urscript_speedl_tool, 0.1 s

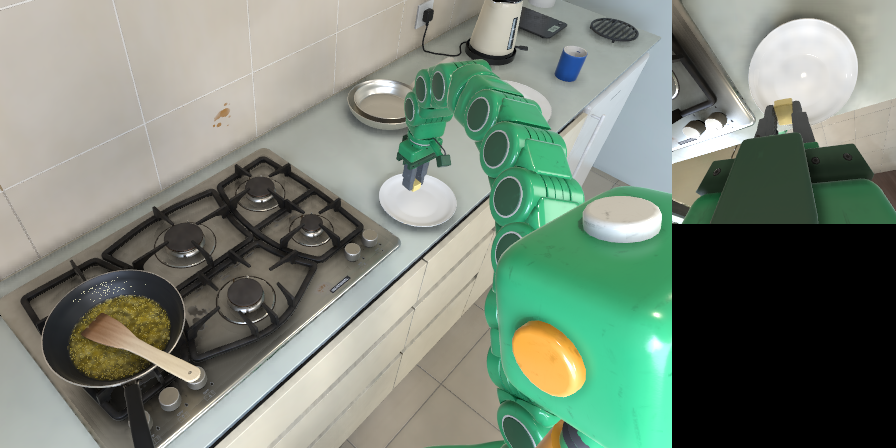R 229 865 964, 0 100 1, 81 0 59, 24. Camera 1866, 4 73 68, 100 -5 0

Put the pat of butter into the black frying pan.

speedl(in_tool([0.004, -0.168, -0.111, 0.00, 0.00, 0.35]), a=5)
rq_move(193)
